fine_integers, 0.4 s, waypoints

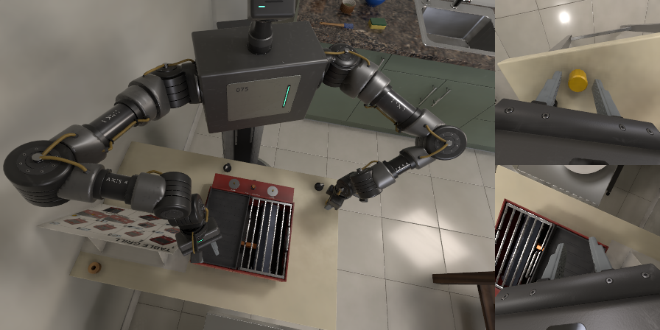R 519 -238 258, 42 11 -90, 25 -97 0, 38. L 386 289 24, 0 0 -100, 71 -71 0, 52. Base. Camera 613 -175 1027, -42 13 -90, 21 98 5
51941,-23815,25836,-29846,-3718,-6837,3832,38606,28870,2370,29018,12014,36,5170,0,0,0

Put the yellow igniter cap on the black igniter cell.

51938,-23830,25827,-29843,-3716,-6836,3832,38625,28860,2347,29051,11943,110,1170,11,0,4
